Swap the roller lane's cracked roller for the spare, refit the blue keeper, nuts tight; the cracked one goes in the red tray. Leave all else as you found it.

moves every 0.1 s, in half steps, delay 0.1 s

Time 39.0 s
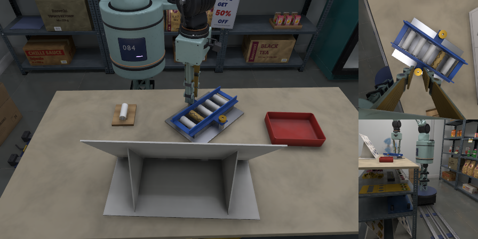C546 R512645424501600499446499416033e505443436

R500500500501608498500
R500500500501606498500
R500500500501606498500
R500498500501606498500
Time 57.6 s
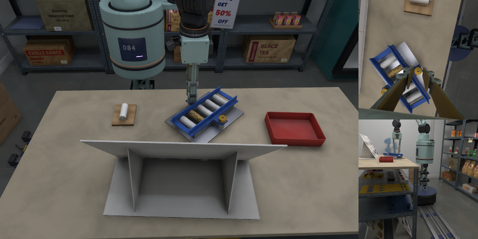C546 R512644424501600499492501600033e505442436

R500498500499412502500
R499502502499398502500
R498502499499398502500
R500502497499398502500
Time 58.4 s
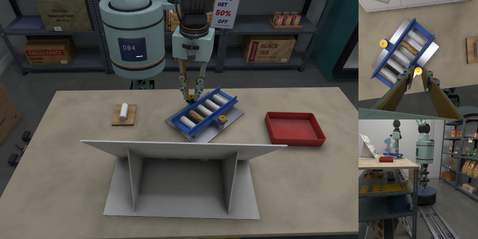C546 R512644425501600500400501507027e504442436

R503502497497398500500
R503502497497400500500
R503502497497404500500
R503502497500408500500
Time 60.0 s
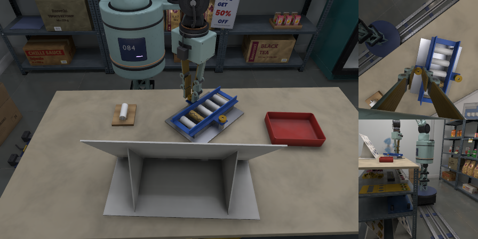C546 R512644424501600499574499433026e505442436

R500500500
hold
hold
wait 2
R502500501500506500510
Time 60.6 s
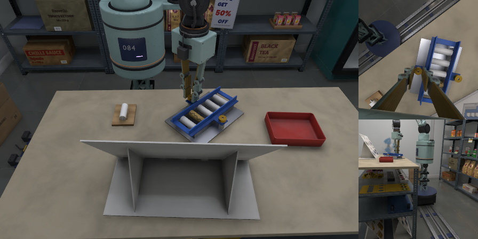C546 R512644424501600499574499433026e505442436

R502500501500518500506
R502500501501554498500
R502500501501588498500
R500502500501604498500
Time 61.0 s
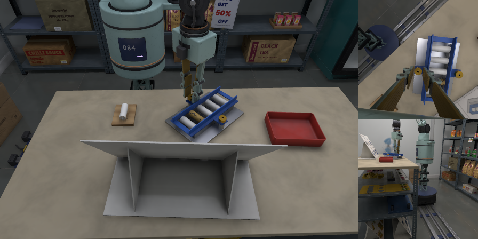C546 R512644424501600499553499415033e505442437

R500502500501608498500
R500500500501608498500
R499500502501606498500
R499500502501604498500
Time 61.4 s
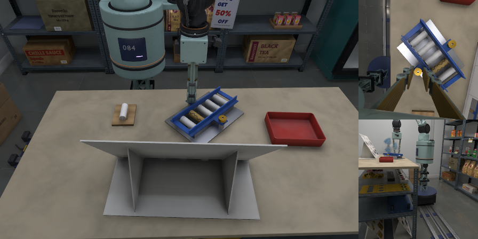C546 R512644424501600499475499403033e505442437

R500502500501604498500
R500502500501606498500
R500502500501606498500
R500500500501606498500
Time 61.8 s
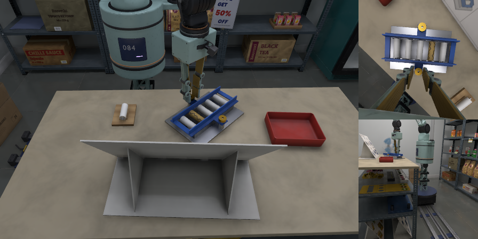C546 R512644424501600499413500451033e505442436

R500498500501604498500
R500498500501604498500
R500498500501598498500
R501500498500560500500
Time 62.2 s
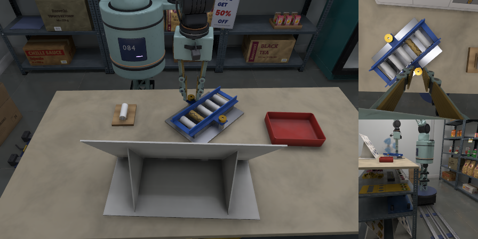C546 R512644424501600499404501529033e505442436

R501500498500520500500
hold
hold
R500500500500492500488
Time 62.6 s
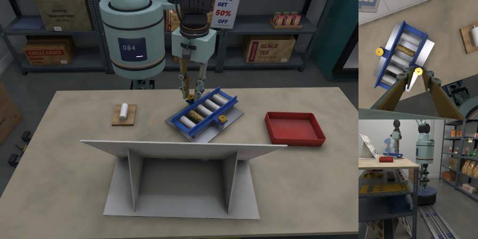C546 R512644424501600499411501545033e505442436

R500500500500480500500
R500500500500446500500
R500500500499410502500
R501500498499390502500
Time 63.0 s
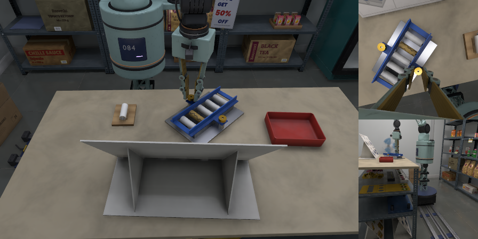C546 R512644425501600499402501519027e505442436

R501500498499386502500
R501500498499388502500
R501500498497388500500
R501500498499388502500
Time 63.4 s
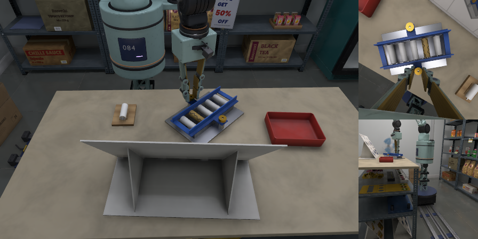C546 R512644424500600499421500439026e505442436

R501500498499388502500
R503500500499388502500
R501500498500388500500
R503500500500388500500
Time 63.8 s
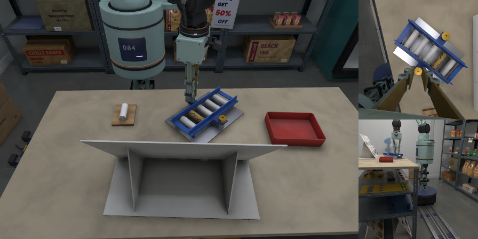C546 R512644424500600499493499400026e505442436

R503500500500390500500
R503500500500390500500
R503500500500388500500
R502500501500388500500
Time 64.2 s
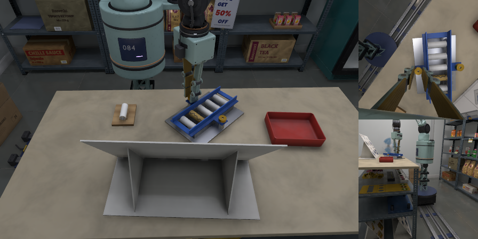C546 R512644424500600499569499427026e505442436

R502500501500396500500
R502500501500436500500
R502500501500476500500
hold
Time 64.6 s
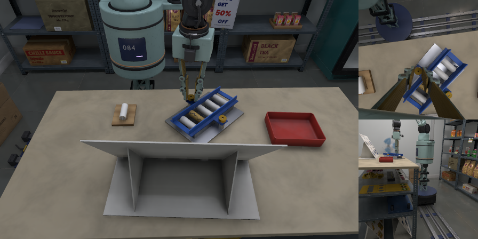C546 R512644424501600499598499479026e505442436

hold
hold
R502498501
R502496501
hold
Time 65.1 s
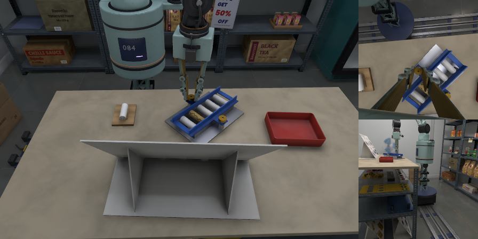C546 R512644424501600499598499480026e505442437

R500496503
R500494503
R500490503498500499500
R500492503
